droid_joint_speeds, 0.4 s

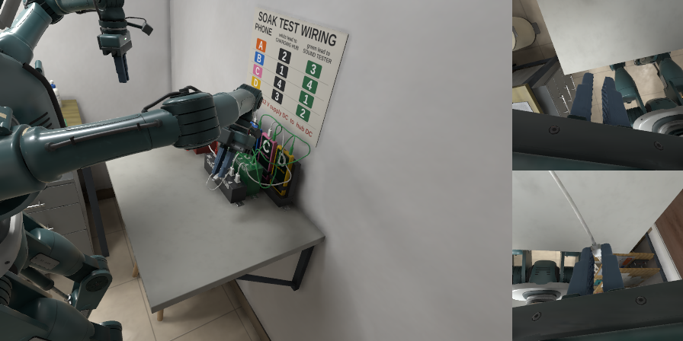R joints 102 9 -113 58 -60 107 -162, 489 -116 164, -44 -22 -87, 44 -90 1, 11. L joints 135 62 -102 124 -60 98 -143, 329 233 312, 7 -3 -100, -43 -90 0, 13. Torso joints 412. Base. Camera 192 -689 606, 49 68 -55, 85 -51 14

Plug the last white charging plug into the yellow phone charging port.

[0.17, -0.19, 0.07, -0.68, -0.13, -0.47, -0.12, 0.95, 0.00, 0.00, 0.00, 0.01, -0.01, -0.01, 0.00, 0.88, 0.003, 0.000, 0.000, 0.000]
